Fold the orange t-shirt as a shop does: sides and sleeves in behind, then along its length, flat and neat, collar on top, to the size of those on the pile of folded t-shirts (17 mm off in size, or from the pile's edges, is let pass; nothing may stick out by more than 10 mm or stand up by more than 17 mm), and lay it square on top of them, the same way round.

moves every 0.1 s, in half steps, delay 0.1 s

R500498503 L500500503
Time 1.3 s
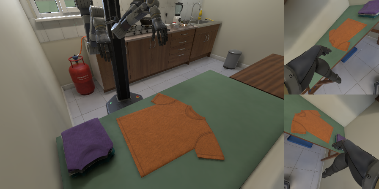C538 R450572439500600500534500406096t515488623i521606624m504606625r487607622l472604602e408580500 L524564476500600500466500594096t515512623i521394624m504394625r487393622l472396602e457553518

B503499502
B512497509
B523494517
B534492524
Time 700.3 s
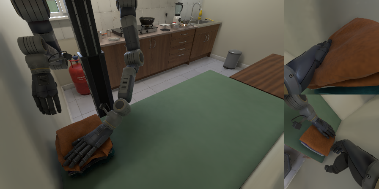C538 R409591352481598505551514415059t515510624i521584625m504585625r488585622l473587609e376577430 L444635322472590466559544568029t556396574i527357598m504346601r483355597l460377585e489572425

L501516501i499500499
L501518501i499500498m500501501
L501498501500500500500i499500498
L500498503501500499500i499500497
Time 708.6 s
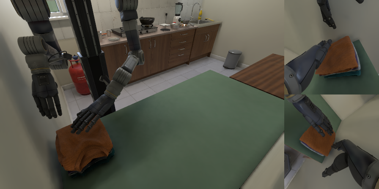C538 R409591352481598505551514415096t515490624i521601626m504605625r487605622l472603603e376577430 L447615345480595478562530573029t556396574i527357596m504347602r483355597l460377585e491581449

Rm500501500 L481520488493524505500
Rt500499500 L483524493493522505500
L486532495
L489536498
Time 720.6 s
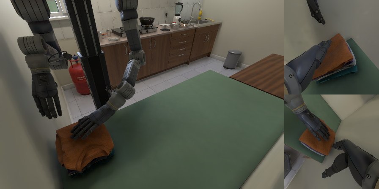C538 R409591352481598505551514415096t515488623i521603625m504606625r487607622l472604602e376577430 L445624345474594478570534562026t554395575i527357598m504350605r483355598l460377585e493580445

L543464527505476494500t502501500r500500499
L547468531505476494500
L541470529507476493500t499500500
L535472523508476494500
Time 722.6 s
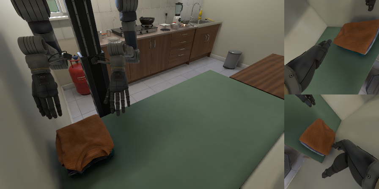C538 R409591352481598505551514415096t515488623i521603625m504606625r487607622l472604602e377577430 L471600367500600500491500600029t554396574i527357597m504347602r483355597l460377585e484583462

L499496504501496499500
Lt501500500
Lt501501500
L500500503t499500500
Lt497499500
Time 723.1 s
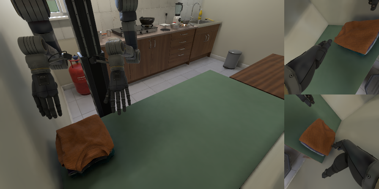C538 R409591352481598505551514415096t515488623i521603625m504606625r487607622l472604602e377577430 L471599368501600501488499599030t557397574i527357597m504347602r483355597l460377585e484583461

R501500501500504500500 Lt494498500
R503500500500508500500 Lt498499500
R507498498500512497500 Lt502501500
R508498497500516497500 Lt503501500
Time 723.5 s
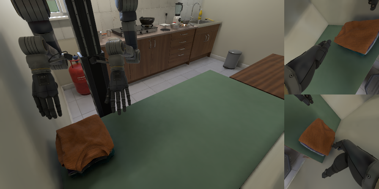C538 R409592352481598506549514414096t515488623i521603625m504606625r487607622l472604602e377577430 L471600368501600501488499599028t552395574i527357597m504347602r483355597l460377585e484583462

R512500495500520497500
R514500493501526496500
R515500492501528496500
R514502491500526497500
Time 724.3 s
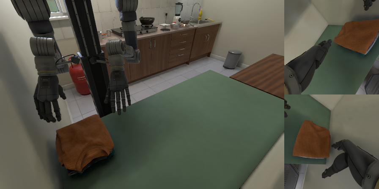C538 R416592348490599512516513402096t515488623i521603625m504606625r487607622l472604602e380580422 L471600368501600501488499599029t555396574i527357597m504347602r483355597l460377585e484583462

R513504488501528496500
R515504486501526496500
R513506485500526497500
R513506485500526497500
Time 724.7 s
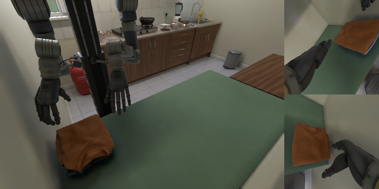C538 R419593345496599514495514401096t515488623i521603625m504606625r487607622l472604602e384581417 L471600368501600501488499599029t555396574i527357597m504347602r483355597l460377585e484583462

R513506485501526496500
R513508485501526496500
R513508485501526496500
R513508485501526496500
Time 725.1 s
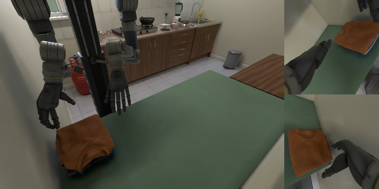C538 R422595341502599515476515404096t515488623i521603625m504606625r487607622l472604602e388582411 L471600368501600501488499599029t555396574i527357597m504347602r483355597l460377585e484583462

R512508484500526494500
R512510484500526494500
R512510484500528497500
R510510485500528497500
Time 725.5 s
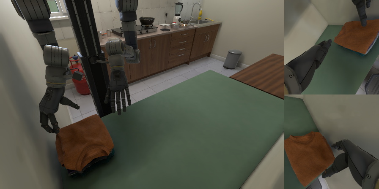C538 R425597337509598515457517411096t515488623i521603625m504606625r487607622l472604602e391583407 L471600368501600501488499599029t555396574i527357597m504347602r483355597l460377585e484583462

R510510485500526494500
R509512484500526494500
R507514483498526496500
R507514483498526496500
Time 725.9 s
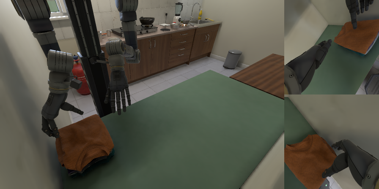C538 R428600333515598513440519422096t515488623i521603625m504606625r487607622l472604602e395583402 L471600368501600501488499599029t555396574i527357597m504347602r483355597l460377585e484583462

R507514483500526494500
R507514483500526494500
R505514486500524497500
R503512487500520497500
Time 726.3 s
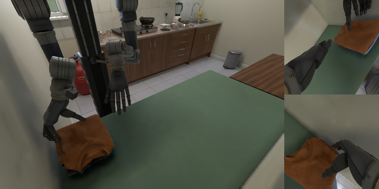C538 R430604328521597508426521436096t515488623i521603625m504606625r487607622l472604602e398582399 L471600368501600501488499599029t555396574i527357597m504347602r483355597l460377585e484583462

R502508491500514497500
R502504494499510499500
hold
hold
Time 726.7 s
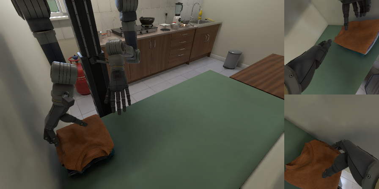C538 R431606326523597506420522445096t515488623i521603625m504606625r487607622l472604602e399582397 L471600368501600501488499599029t555396574i527357597m504347602r483355597l460377585e484583462

hold
R499500501
R499504501
R499506501
R499508501
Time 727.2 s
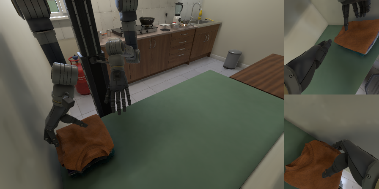C538 R431606325523597505419522445096t515488623i521603625m504606625r487607622l472604602e399582397 L471600368501600501488499599029t555396574i527357597m504347602r483355597l460377585e484583462

R499510501
R499510501
R500510503
R500510503499500501500
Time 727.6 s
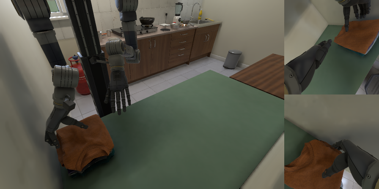C538 R430609325523597505419522445096t515488623i521603625m504606625r487607622l472604602e399582398 L471600368501600501488499599029t555396574i527357597m504347602r483355597l460377585e484583462

R499510501
R499510501
R499510501
R499508501
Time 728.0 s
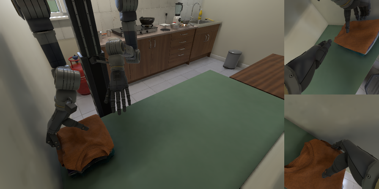C538 R430611325522597505419521445096t515488623i521603625m504606625r487607622l472604602e398582398 L471600368501600501488499599029t555396574i527357597m504347602r483355597l460377585e484583462

R499506501
R499504501
R500502503
hold
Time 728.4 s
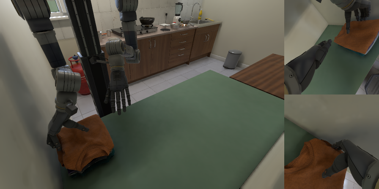C538 R430613325522597505419521445096t515488623i521603625m504606625r487607622l472604602e398582399 L471600368501600501488499599029t555396574i527357597m504347602r483355597l460377585e484583462

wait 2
R499498501
R499500501
R499504501
R499506501
R500506503
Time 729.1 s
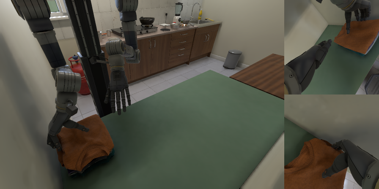C538 R430613325522597505419521445096t515488623i521603625m504606625r487607622l472604602e398582399 L471600368501600501488499599029t555396574i527357597m504347602r483355597l460377585e484583462

R500508503
R500508503499500501500
R499508501
R499508501
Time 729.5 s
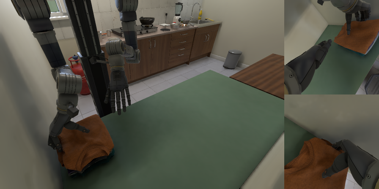C538 R430615325522597505419521445096t515488623i521603625m504606625r487607622l472604602e397582400 L471600368501600501488499599029t555396574i527357597m504347602r483355597l460377585e484583462

R499506501
R500506503
R500508503
R500510503i500503499
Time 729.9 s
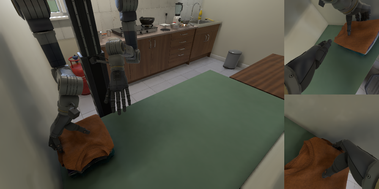C538 R430617325522598504419520445096t515488623i521603625m504606625r487607622l472604602e397582400 L471600368501600501488499599029t555396574i527357597m504347602r483355597l460377585e484583462

R500498503i500504499
hold
hold
hold
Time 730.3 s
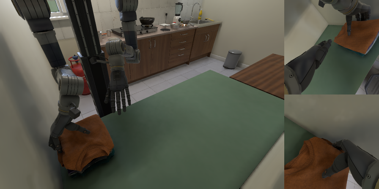C538 R430617325521598504419520445096t515487623i521606624m504607625r487607622l472604602e397582400 L471600368501600501488499599029t555396574i527357597m504347602r483355597l460377585e484583462

Ri500499500
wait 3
Rm499499500
hold
Rm500498501
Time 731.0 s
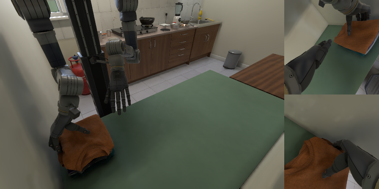C538 R430617325521598504419520445096t515488623i521606624m504606625r487607622l472604602e397582400 L471600368501600501488499599029t555396574i527357597m504347602r483355597l460377585e484583462

hold
hold
hold
hold
hold
hold
Rm499498500
hold
hold
hold
hold
hold
hold
Rm500498500
hold
hold
hold
hold
hold
Rm500498501
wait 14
Rm500499500
hold
hold
hold
Rm500498501
hold
hold
hold
hold
R501502501
hold
hold
R500502503
hold
Rm500499500
hold
R503504503
R504502504
R506502505
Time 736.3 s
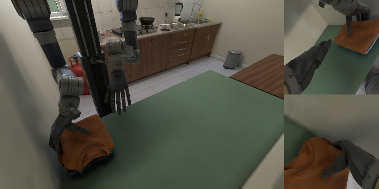C538 R430617325521598504419520445096t515488623i521606624m504607625r487607622l472604602e397582400 L471600368501600501488499599029t555396574i527357597m504347602r483355597l460377585e484583462

R506502505
R507502507m500496501
R507502507
R506500508r501500500
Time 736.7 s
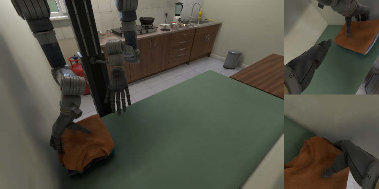C538 R431617326521598504419519445096t515488623i521606624m504609625r487607622l472604602e397582400 L471600368501600501488499599029t555396574i527357597m504347602r483355597l460377585e484583462

R506502508m500495501
R506502505m500495501
R506500505m500495501
R507502507
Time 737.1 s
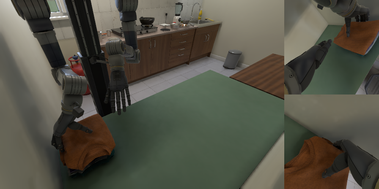C538 R432617327521598504419520445096t515488623i521606624m504608625r488607622l472605602e397582400 L471600368501600501488499599029t555396574i527357597m504347602r483355597l460377585e484583462

R507502507m500494501r499500500
R505500507
R505500507
R507502507
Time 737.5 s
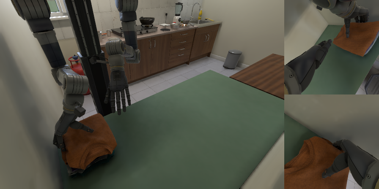C538 R433617327521598504419520445096t515488623i521606624m504606625r487607622l472605602e397582400 L471600368501600501488499599029t555396574i527357597m504347602r483355597l460377585e484583462

R507500507
hold
R503502503
Rm501497501
hold
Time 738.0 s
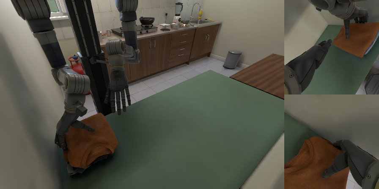C538 R434617328521598504419520445096t515488623i521606624m504606625r487607622l472605602e397582400 L471600368501600501488499599029t555396574i527357597m504347602r483355597l460377585e484583462

hold
hold
hold
hold
hold
Rm500497501
hold
Rm500498501
hold
hold
R500502503
hold
hold
hold
hold
hold
hold
Rm500498501
hold
hold
hold
hold
hold
hold
hold
Rm500499500
hold
hold
hold
hold
hold
Rm501499501
hold
hold
hold
hold
hold
hold
Rm500499500
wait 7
Rm500498501
hold
hold
hold
hold
hold
Rm499499501
hold
hold
hold
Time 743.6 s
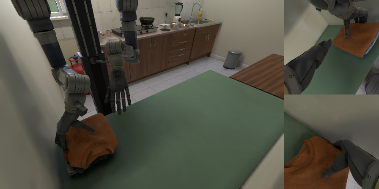C538 R434617328521598504419520445096t515488623i521606624m504606625r487607622l472605602e397582400 L471600368501600501488499599029t555396574i527357597m504347602r483355597l460377585e484583462

hold
hold
Rm500499500
hold
hold
hold
Rm501499501
hold
hold
hold
hold
hold
hold
hold
hold
hold
Rm500499500
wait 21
Rm499498501
hold
hold
hold
Rm500499501
hold
hold
R499502501
R497502500
R496502499
R496502499
R494502498
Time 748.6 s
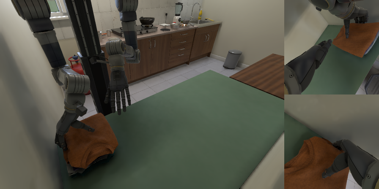C538 R434617328521598504419520445096t515488623i521606624m504605626r487607622l472605602e397582400 L471600368501600501488499599029t555396574i527357597m504347602r483355597l460377585e484583462

R493504499m501500500
R493502499
R496500499m500501499
R496500499
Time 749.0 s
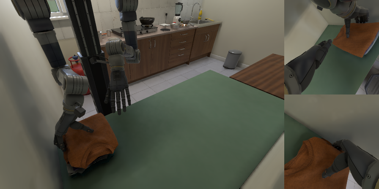C538 R433617327521598505419520445096t515488623i521606624m504605626r487607622l472605602e397582400 L471600368501600501488499599029t555396574i527357597m504347602r483355597l460377585e484583462

R494502498
R494502498
R496502499
R496502499
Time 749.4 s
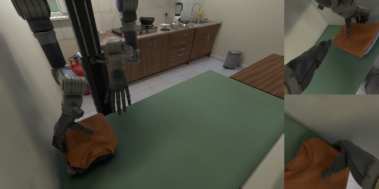C538 R432618327522598505419521445096t515488623i521606624m504606625r487607622l472605602e397582400 L471600368501600501488499599029t555396574i527357597m504347602r483355597l460377585e484583462

R496504499
R496504499
R496502499
R496502499
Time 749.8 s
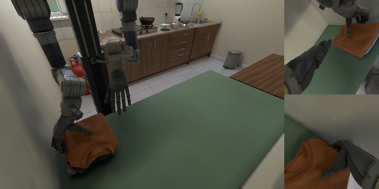C538 R431619326522598505419521445096t515488623i521606624m504606625r487607622l472605602e397582400 L471600368501600501488499599029t555396574i527357597m504347602r483355597l460377585e484583462

R497504500
hold
R500500503
hold
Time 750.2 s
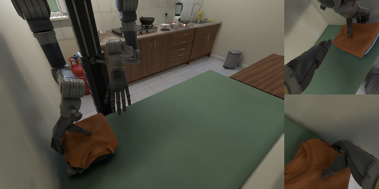C538 R431620326522598505419521445096t515488623i521606624m504606625r487607622l472605602e397582400 L471600368501600501488499599029t555396574i527357597m504347602r483355597l460377585e484583462

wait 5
R499494501
R499486501
R499476501
R499468501
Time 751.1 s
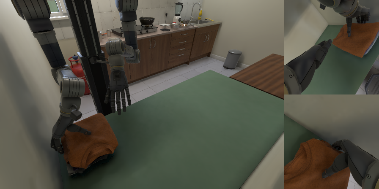C538 R431618326522598504419521445096t515488623i521606624m504606625r487607622l472605602e397582400 L471600368501600501488499599029t555396574i527357597m504347602r483355597l460377585e484583462

R497460500500498500500
R499454501499496501500
R500452503497492503500
R499454504499488504500
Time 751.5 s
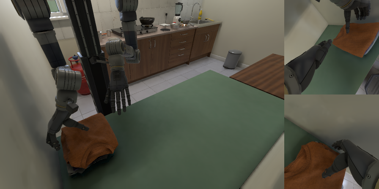C538 R431610325521598504420520444096t515488623i521606624m504606625r487607622l472605602e398582398 L471600368501600501488499599029t555396574i527357597m504347602r483355597l460377585e484583462

R496454507500486506500
R495452509499486504500
R495452512499488504500
R494454513498488506500
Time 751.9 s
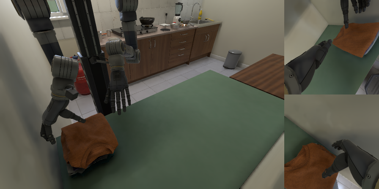C538 R430600326517598505425517436096t515488623i521606624m504606625r487607622l472605602e399582397 L471600368501600501488499599029t555396574i527357597m504347602r483355597l460377585e484583462

R494454513498486506500
R492456515499486504500
R492460515499490504500e517498499
R494466513499492504500e530498511
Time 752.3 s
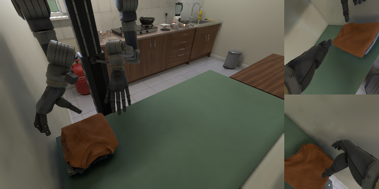C538 R428590329513599505431513429096t515488623i521606624m504606625r487607622l472605602e401582395 L471600368501600501488499599029t555396574i527357597m504347602r483355597l460377585e484583462

R495476512499492504500e528496514
R498484509e519496512
R499490504500498500500e512498505
hold
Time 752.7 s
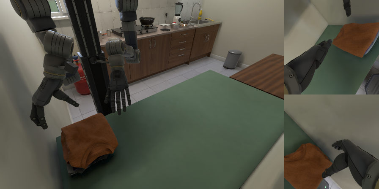C538 R427584331510599505435511425096t515488623i521606624m504606625r487607622l472605602e406581398 L471599368501600501488499599029t555396574i527357597m504347602r483355597l460377585e484583462

R499500501
hold
hold
hold
L503504505497504500500
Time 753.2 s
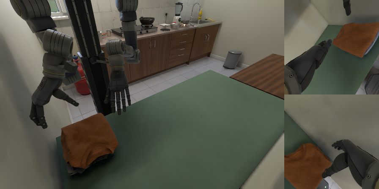C538 R427584331510599506435511425096t515488623i521606624m504606625r487607622l472605602e406581398 L471600368501600501488499599029t555396574i527357597m504347602r483355597l460377585e484583462

L509510508497506500500
L518520513494510500500
L522528517492516501500
L525538520489520501500
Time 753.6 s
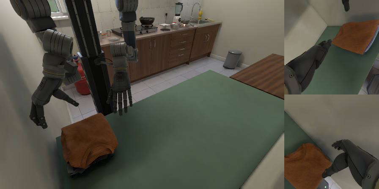C538 R427584331510599506435511425096t515488623i521606624m504606625r487607622l472605602e406581398 L474603370501600498494502600029t555396574i527357597m504347602r483355597l460377585e481583467

L527544518487524502500
L522546517487524502500
L518548513486524501500
L510550509487524499500
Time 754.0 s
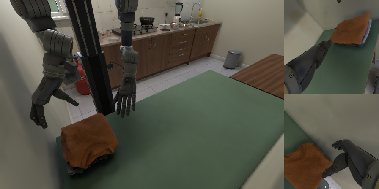C538 R427584331510599506435511425096t515488623i521606624m504606625r487607622l472605602e406581398 L479613373498599488512512599029t555396574i527357597m504347602r483355597l460377585e472581477

L506550505489524501500
L501550501489524504500
L500550503489524504500
L500552503489524504500
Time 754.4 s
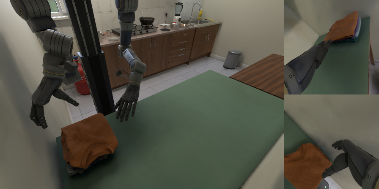C538 R427584331510599506435511425096t515488623i521606624m504606625r487607622l472605602e406581398 L480624373493598481529521593029t555396574i527357597m504347602r483355597l460377585e469580480

L499552501489522504500
L497546500490520502500
L497538500490518502500
L499528499493512502500
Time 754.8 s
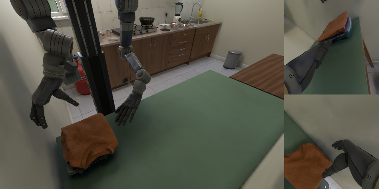C538 R427584331510599506435511425096t515488623i521606624m504606625r487607622l472605602e406581398 L480635373487596475543528586029t555396574i527357597m504347602r483355597l460377585e471581477

L499520501496508502500
L499510501
hold
hold
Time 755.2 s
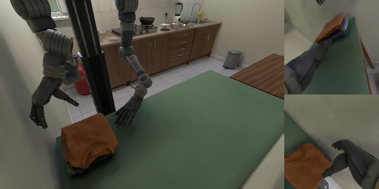C538 R427584331510599506435511425096t515488623i521606624m504606625r487607622l472605602e406581398 L480639372485595473547531582029t555396574i527357597m504347602r483355597l460377585e472581475

hold
L497500500
hold
L494500500
L491500498
L490502496
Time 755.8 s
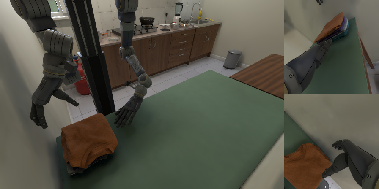C538 R427584331510599506435511425096t515488623i521606624m504606625r487607622l472605602e406581398 L479639372485595473547531582029t555396574i527357597m504347602r483355597l460377585e472581474

L491502495
L491500495
L491500495
L490500496
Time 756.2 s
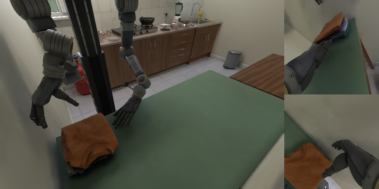C538 R427584331510599506435511425096t515488623i521606624m504606625r487607622l472605602e406581398 L477639371485595473547531583029t555396574i527357597m504347602r483355597l460377585e473581474

L490500496
L491500495
L491500495
L491500495
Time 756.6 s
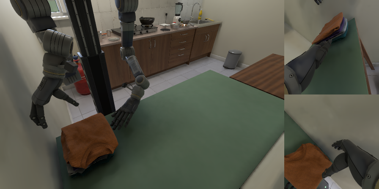C538 R427584331510599506435511425096t515488623i521606624m504606625r487607622l472605602e406581398 L475640370485595473547531582029t555396574i527357597m504347602r483355597l460377585e474582474

L491500495
L490498496
L490498496
L490498496
